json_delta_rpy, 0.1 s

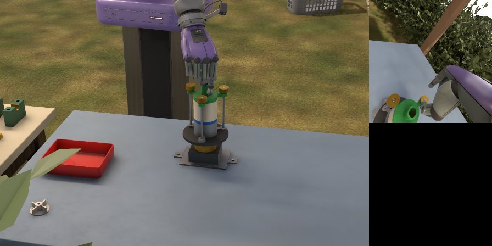R 604 420 1029, 0 0 -100, 82 57 0, 19, tips 15 20 122, 15 73 123, 6 36 87, -9 32 79, -19 32 71. Base. Camera 1735 777 1561, -83 -30 -47, -33 94 -2

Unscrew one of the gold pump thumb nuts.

{"arm": {"position": {"x": 0.4, "y": -4.4, "z": -5.0}, "rotation": {"roll": 0.0, "pitch": 0.0, "yaw": -0.3}, "grip": 0.20, "index": {"index_x": 0.1, "index_y": -0.3, "index_z": 0.9}}}
